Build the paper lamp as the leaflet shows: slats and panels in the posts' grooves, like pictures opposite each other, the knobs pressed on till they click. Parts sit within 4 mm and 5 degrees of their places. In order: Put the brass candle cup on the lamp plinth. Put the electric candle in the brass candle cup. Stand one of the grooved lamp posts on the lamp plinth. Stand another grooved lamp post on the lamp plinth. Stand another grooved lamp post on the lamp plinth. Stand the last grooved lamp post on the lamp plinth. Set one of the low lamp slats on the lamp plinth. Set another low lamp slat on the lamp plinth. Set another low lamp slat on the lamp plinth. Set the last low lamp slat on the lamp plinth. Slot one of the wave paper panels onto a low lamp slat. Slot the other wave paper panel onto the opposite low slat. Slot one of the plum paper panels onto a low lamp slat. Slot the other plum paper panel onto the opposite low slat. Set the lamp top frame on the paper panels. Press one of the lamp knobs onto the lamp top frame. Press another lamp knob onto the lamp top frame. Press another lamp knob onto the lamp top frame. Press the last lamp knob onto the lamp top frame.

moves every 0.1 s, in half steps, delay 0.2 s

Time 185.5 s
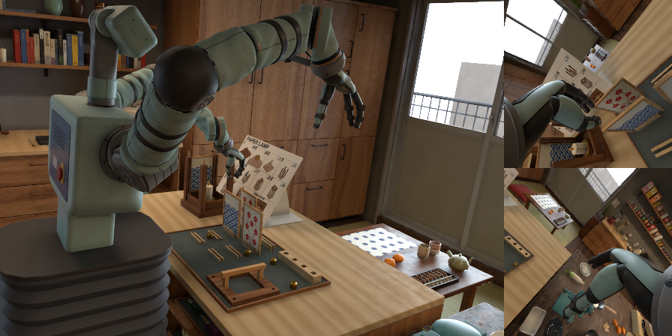C515 R545532476500600500585499553081t513490603i518589604m503589605e477511412 L493612622492598515418502443017t513476605i517445605m504446605e419534635

L497522498
L497512500
L497506500
hold
hold
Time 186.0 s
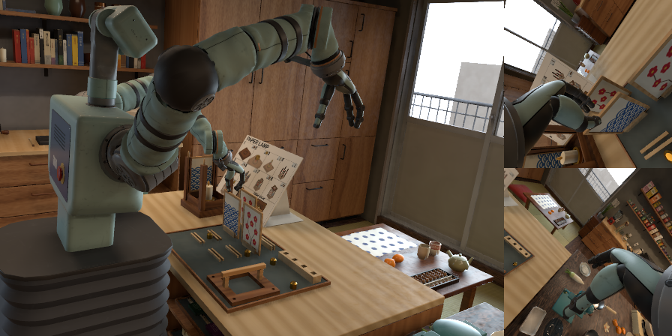C515 R545532476500600500585499553081t513490603i518589604m503589605e476511412 L493619620492598516416502446017t513476605i517445605m504446605e421538635

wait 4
L496496502
hold
L497498500
hold
L498500499
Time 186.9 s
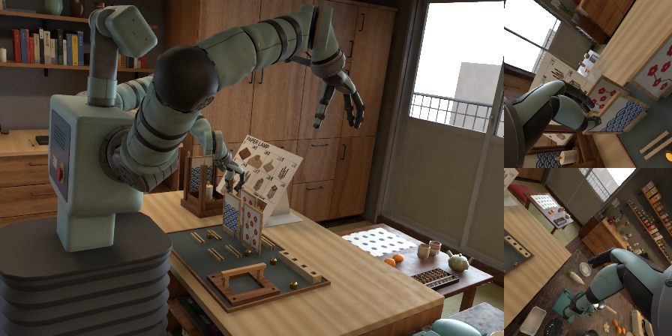C515 R545532476500600500585499553081t513490603i518589604m503589605e476511412 L493619621493598516416502446017t513476605i517445605m504446605e421539635

L500508500499502502500
L499518502498502503500
L497520500
L497516500
hold
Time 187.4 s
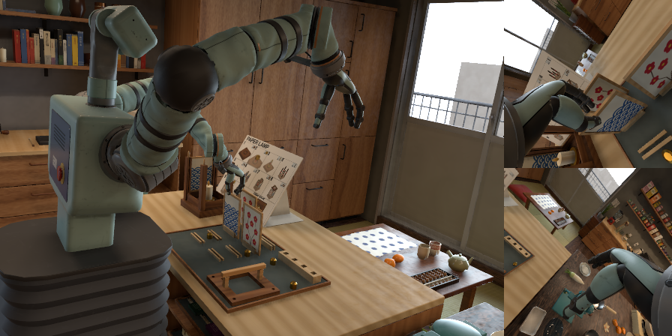C515 R545532476500600500585499553081t513490603i518589604m503589605e476511412 L493623621491598515415501447017t513476605i517445605m504446605e422540635

hold
hold
Lt500495500i501504500m499504499
hold
Lt500495499m500504499
Lt500494499i500505499m500504499
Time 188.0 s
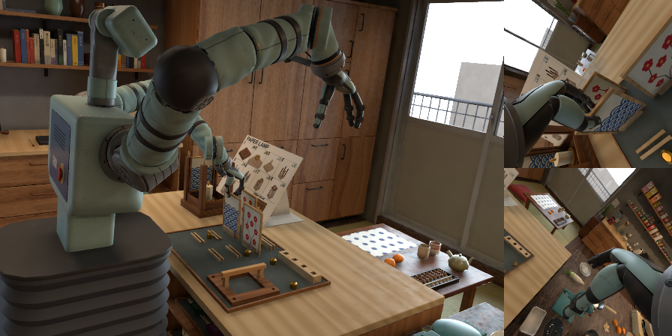C515 R545532476500600500585499553081t513490603i518589604m503589605e476511412 L493624621491598515415501447014t513474605i518447605m503447604e422542635

Lt501493499i500505499m500504499
Li499505498m500504499
Lt501494499i499505498m500504499
Lt500493498i499505498
Lt500491497i500505498m501504498
